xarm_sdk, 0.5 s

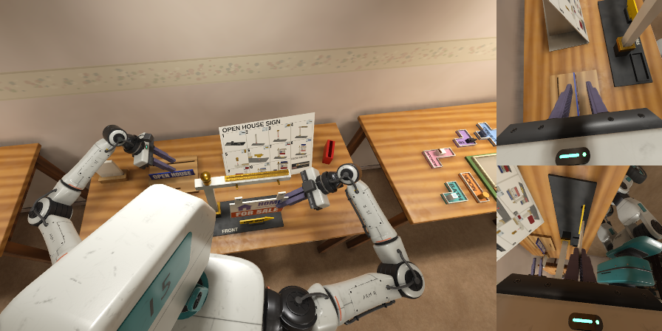R 375 -217 231, -18 70 -69, -97 -25 0, 4. L 521 238 156, 13 -48 -87, -96 -27 1, 35. Base. Camera 67 -122 1008, 50 4 -87, 11 -99 2
right.set_servo_cartesian([374.5, -216.9, 230.7, 179.8, 46.0, -75.4])
right.set_gripper_position(29)
left.set_servo_cartesian([521.2, 237.8, 156.3, 179.6, -29.4, -74.3])
left.set_gripper_position(234)
base.move(0.0, 0.0, 0.0)

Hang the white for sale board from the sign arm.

right.set_servo_cartesian([394.4, -212.0, 230.6, 179.9, 46.1, -75.4])
right.set_gripper_position(1)
left.set_servo_cartesian([521.1, 237.9, 156.0, 179.6, -29.5, -74.3])
base.move(-0.2, 0.0, 0.0)
